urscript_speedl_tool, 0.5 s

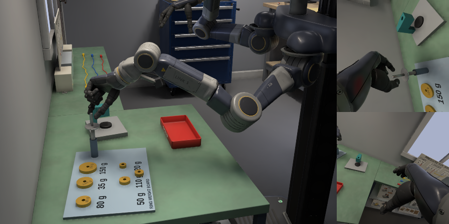R 31 269 1483, -19 95 -24, -98 -21 -6, 96, tips 15 -12 123, 21 106 124, 4 106 125, -13 107 122, -28 104 102. L -219 431 1009, -49 78 -39, 61 -1 -79, 12, tips 15 -28 124, 15 -67 125, 7 -44 74, -10 -40 66, -21 -39 59. Base. Camera 583, 0 39 92, 100 0 0

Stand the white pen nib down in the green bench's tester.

speedl(in_tool([0.000, 0.000, 0.000, 0.00, 0.00, 0.00]), a=5) # right
rq_move(0) # right
set_thumb([0.000, 0.000, 0.000]) # right
set_index([0.000, 0.000, 0.000]) # right
set_middle([0.000, 0.000, 0.000]) # right
set_ring([0.000, 0.000, 0.000]) # right
set_little([0.000, 0.000, 0.000]) # right
speedl(in_tool([0.000, 0.000, 0.022, 0.00, 0.00, 0.00]), a=5) # left
rq_move(235) # left
set_thumb([0.001, -0.005, 0.002]) # left
set_index([0.000, 0.004, 0.002]) # left
set_middle([0.000, 0.000, 0.001]) # left
set_ring([0.001, 0.001, 0.002]) # left
set_little([0.000, 0.000, 0.000]) # left
set_base([0.000, 0.000, 0.000])
